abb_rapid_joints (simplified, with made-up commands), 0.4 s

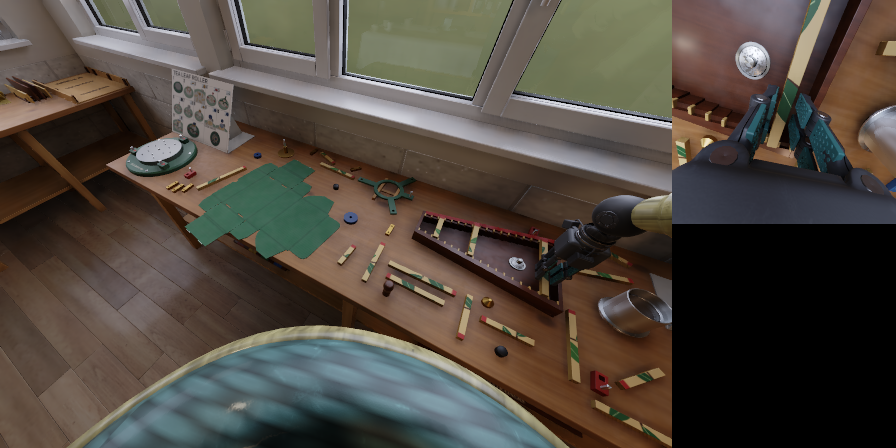R joints 146 47 1 116 -66 -43 43, 604 -469 794, -1 0 -100, -24 -97 0, 26. Torso joints 548. Base. Head 15 49. Camera 125 19 1393, 63 17 -76, 26 -97 0
MoveAbsJ [146.3,46.8,0.7,115.9,-66.0,-42.5,43.1], v10, fine, tool0;
g_MoveTo 25.7;
Set_torso [547.8];
Set_base [0.0,0.0,0.0];
Set_head [14.9,49.2];

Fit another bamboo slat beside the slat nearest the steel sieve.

MoveAbsJ [148.8,47.1,2.4,118.2,-66.5,-45.3,38.4], v100, fine, tool0;
g_MoveTo 19.7;
Set_torso [548.8];
